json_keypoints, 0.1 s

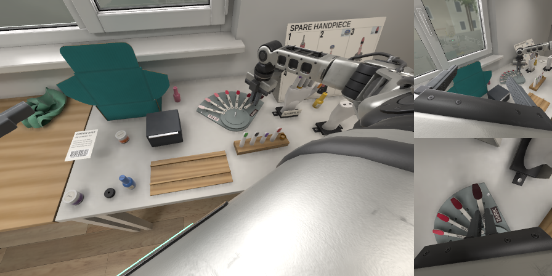R 429 -492 39, 0 0 -100, -99 -11 0, 9. L 423 129 380, 54 -84 -7, -79 -48 -38, 110. Base. Head -33 56. Camera 100 -38 525, 47 -30 -83, -54 -84 0
{"right": {"points": [429.6, -492.0, 159.2, 443.6, -490.5, 39.1, 414.9, -493.7, 39.2]}, "left": {"points": [357.5, 229.1, 388.4, 371.6, 97.5, 355.0, 474.1, 160.1, 405.0]}, "base": [0.0, 0.0, 0.000], "head": [-0.568, 0.978]}

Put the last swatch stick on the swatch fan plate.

{"right": {"points": [429.2, -483.4, 155.2, 438.8, -482.4, 35.1, 418.9, -484.6, 35.2]}, "base": [0.1, 0.1, 0.000], "head": [-0.567, 0.977]}
